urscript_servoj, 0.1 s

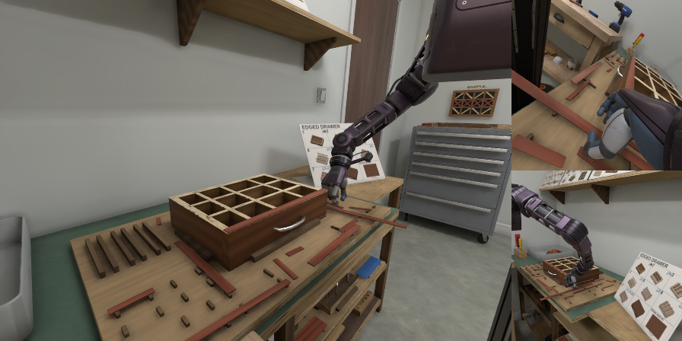R joints 30 66 -77 93 112 -43 -82, 291 -240 45, -17 2 -98, 11 99 0, 17, tips 14 18 90, 14 60 92, 5 37 62, -9 34 56, -18 33 50. Torso joints 792. Base. Camera 106 458 322, 57 -78 -25, -81 -59 0
servoj([0.5312, 1.1508, -1.3515, 1.6306, 1.9580, -0.7451, -1.4286])
rq_move(200)
set_thumb([0.014, 0.018, 0.090])
set_index([0.014, 0.060, 0.092])
set_middle([0.005, 0.037, 0.062])
set_ring([-0.009, 0.034, 0.056])
set_little([-0.018, 0.033, 0.050])
set_torso([0.792])
set_base([0.000, 0.000, 0.0000])

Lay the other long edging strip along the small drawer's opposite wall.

servoj([0.5100, 1.1753, -1.3623, 1.6770, 1.9309, -0.7144, -1.4134])
rq_move(199)
set_thumb([0.013, 0.019, 0.090])
set_index([0.014, 0.061, 0.092])
set_ring([-0.009, 0.033, 0.055])
set_base([0.000, 0.000, 0.0001])
